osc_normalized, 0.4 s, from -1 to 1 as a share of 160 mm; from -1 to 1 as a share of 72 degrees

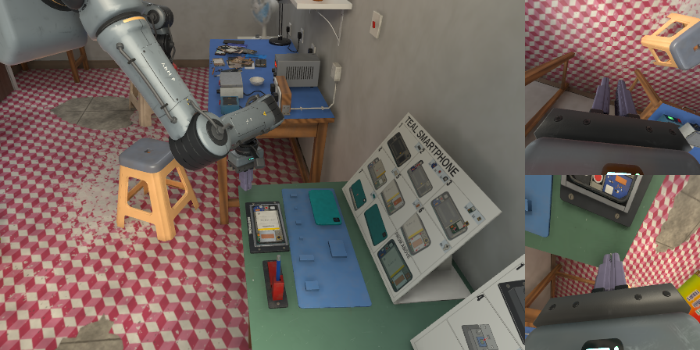R 343 -361 28, 0 0 -100, -95 32 0, 2. L 455 71 137, -1 0 -100, 62 79 -1, 15. Base. Camera -405 -906 721, 68 44 -58, 56 -83 3

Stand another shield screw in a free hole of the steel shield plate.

[0.000, 0.000, -0.004, 0.000, 0.000, 0.000, 0.87, 0.000, 0.000, 0.000, 0.000, 0.000, 0.000, 0.69, 0.000, 0.000, 0.000]
